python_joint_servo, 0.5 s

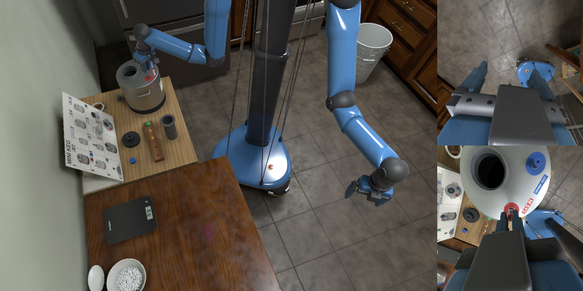R joints 77 -3 120 -5 -105 28, 142 -571 274, -4 -21 -98, -96 29 -2, 13. L joints 30 27 79 0 -106 -30, 525 472 273, 0 0 -100, 0 -100 0, 94. Torso joints 845. Base. Camera 1033 118 1250, -50 -18 -85, -30 95 -3
right.servo_j([1.346, -0.058, 2.089, -0.088, -1.832, 0.491])
right.gripper.move(0.013)
left.servo_j([0.523, 0.475, 1.379, 0.000, -1.854, -0.523])
left.gripper.move(0.094)
torso.move(0.845)
base.move(0.000, 0.000, 0.000)

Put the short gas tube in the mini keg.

right.servo_j([1.346, -0.071, 2.059, -0.087, -1.790, 0.495])
right.gripper.move(0.000)
